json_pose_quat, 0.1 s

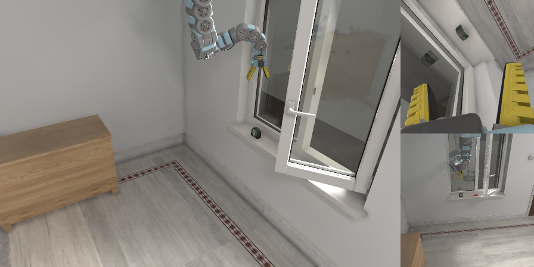R 563 -17 430, 10 7 -99, -89 46 -5, 92. Base. Camera -834 -1276 1104, 52 69 -50, 80 -60 1
{"arm": {"position": [0.563, -0.017, 0.430], "rotation": [0.060, -0.518, 0.853, 0.007], "gripper": 0.092}, "base": [0.000, 0.000, 0.000]}

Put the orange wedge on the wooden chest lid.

{"arm": {"position": [0.563, -0.017, 0.409]}}
